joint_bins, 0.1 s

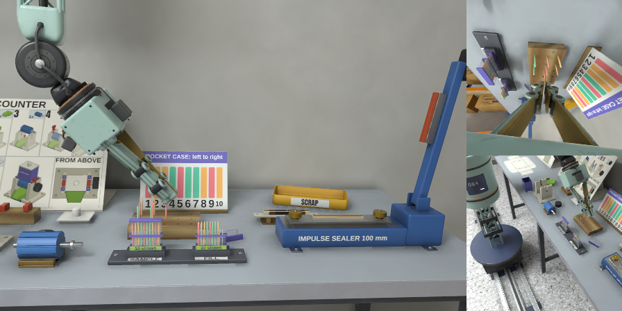R joints -49 55 126 37 -42 16, 637 484 93, 64 12 -76, 0 99 16, 4. Torso joints 259. Camera 698 -339 332, 10 98 -19, 100 -9 3

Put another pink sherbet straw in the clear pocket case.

128 129 128 128 127 129 10 128
